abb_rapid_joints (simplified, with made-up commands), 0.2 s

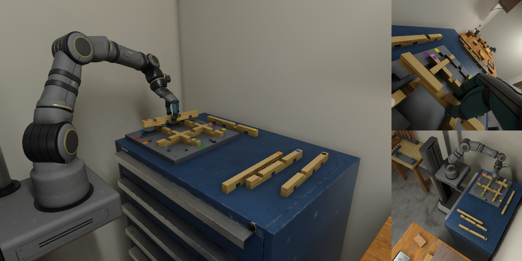R joints -43 32 -28 83 -21 81 113, 495 75 67, 0 1 -100, 0 -100 -1, 11, tips 13 27 106, 18 50 107, 3 49 105. Torso joints 575. Base. Camera -91 -718 390, 62 70 -36, 74 -67 -3
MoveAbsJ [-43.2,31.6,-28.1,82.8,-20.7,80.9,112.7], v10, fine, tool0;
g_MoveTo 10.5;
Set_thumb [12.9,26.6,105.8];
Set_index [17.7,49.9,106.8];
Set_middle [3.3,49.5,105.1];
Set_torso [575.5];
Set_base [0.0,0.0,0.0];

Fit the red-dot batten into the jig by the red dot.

MoveAbsJ [-45.0,32.7,-27.1,82.7,-19.9,81.5,115.1], v150, fine, tool0;
g_MoveTo 0.0;
Set_thumb [13.2,46.4,99.1];
Set_index [17.1,40.3,103.9];
Set_middle [3.9,38.9,99.5];
